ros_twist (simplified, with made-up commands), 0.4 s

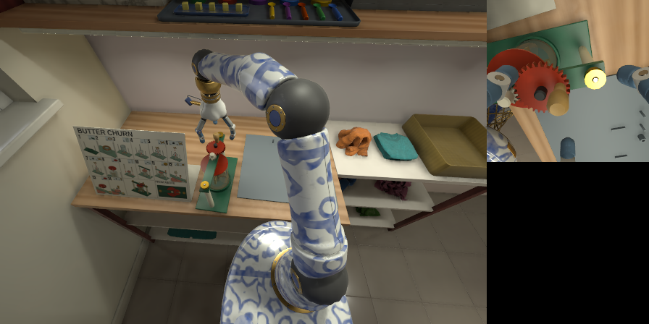R 500 293 238, 0 1 -100, 69 -72 -1, 107, tips 0 -62 147, 53 31 147, -53 31 147. Base. Camera 12 156 737, 58 4 -81, 7 -100 0

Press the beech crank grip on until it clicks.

twist: {linear: {x: 0.010, y: 0.001, z: -0.001}, angular: {x: -0.02, y: 0.01, z: -0.72}}
gripper: {position: 0.125}
thumb: {thumb_x: 0.000, thumb_y: -0.006, thumb_z: 0.000}
index: {index_x: 0.005, index_y: 0.004, index_z: 0.000}
middle: {middle_x: -0.005, middle_y: 0.004, middle_z: 0.000}
cmd_vel: {linear: {x: 0.000, y: 0.000}, angular: {z: 0.000}}
